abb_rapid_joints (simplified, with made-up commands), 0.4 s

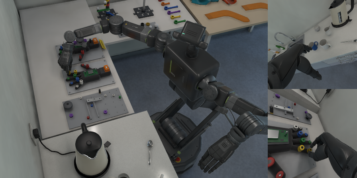R joints 93 66 -92 56 126 -63 -61, 559 -500 907, 4 4 -100, 75 66 6, 6, tips 15 31 124, 16 61 125, 7 45 63, -10 43 56, -22 42 51. L joints 33 105 11 95 105 -91 8, 352 502 1200, 0 0 -100, -100 0 0, 96, tips 15 12 123, 21 -106 124, 4 -106 125, -13 -107 122, -28 -104 102. Torso joints 242. Base. Camera 914 705 2250, -37 -50 -78, -83 55 4
T_ROB_R: MoveAbsJ [93.4,65.8,-92.3,55.6,126.1,-63.3,-60.9], v10, fine, tool0;
T_ROB_R: g_MoveTo 6.3;
T_ROB_R: Set_thumb [14.9,31.3,124.0];
T_ROB_R: Set_index [15.9,60.6,125.0];
T_ROB_R: Set_middle [6.8,44.7,62.6];
T_ROB_R: Set_ring [-10.4,42.5,55.5];
T_ROB_R: Set_little [-22.2,41.8,50.9];
T_ROB_L: MoveAbsJ [32.7,105.1,11.5,94.7,105.1,-90.6,7.6], v10, fine, tool0;
T_ROB_L: g_MoveTo 96.0;
T_ROB_L: Set_thumb [15.0,12.0,123.1];
T_ROB_L: Set_index [21.1,-105.6,124.2];
T_ROB_L: Set_middle [4.0,-106.2,125.3];
T_ROB_L: Set_ring [-12.6,-106.9,121.5];
T_ROB_L: Set_little [-28.2,-104.4,102.2];
Set_torso [242.0];
Set_base [0.0,0.0,0.0];

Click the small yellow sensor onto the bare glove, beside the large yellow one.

T_ROB_R: MoveAbsJ [93.9,65.8,-92.1,55.6,125.8,-63.7,-60.5], v20, fine, tool0;
T_ROB_R: g_MoveTo 9.1;
T_ROB_R: Set_thumb [14.9,30.1,124.3];
T_ROB_R: Set_index [15.0,64.0,125.3];
T_ROB_R: Set_middle [6.8,43.7,69.1];
T_ROB_R: Set_ring [-10.4,40.0,60.0];
T_ROB_R: Set_little [-21.7,40.8,54.9];
Set_base [0.1,0.0,0.0];
